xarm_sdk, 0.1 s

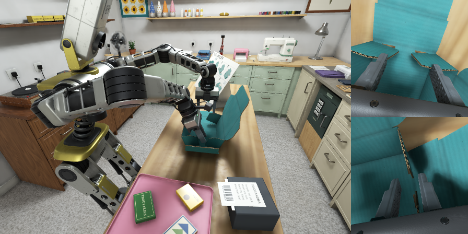R 520 -66 67, 46 -4 -89, -10 -100 0, 28. L 544 142 81, 2 0 -100, 99 -10 2, 66. Base. Camera 465 -660 514, -9 86 -51, 100 9 -2
right.set_servo_cartesian([519.7, -66.0, 67.0, -179.7, -27.2, -5.9])
right.set_gripper_position(217)
left.set_servo_cartesian([544.3, 141.6, 81.3, 178.9, 0.1, 84.3])
left.set_gripper_position(514)
base.move(0.0, 0.0, 0.0)

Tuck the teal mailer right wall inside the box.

right.set_servo_cartesian([516.8, -64.9, 113.0, -179.8, -27.0, -5.8])
left.set_servo_cartesian([541.5, 142.6, 66.3, 180.1, -0.2, 84.2])
left.set_gripper_position(519)
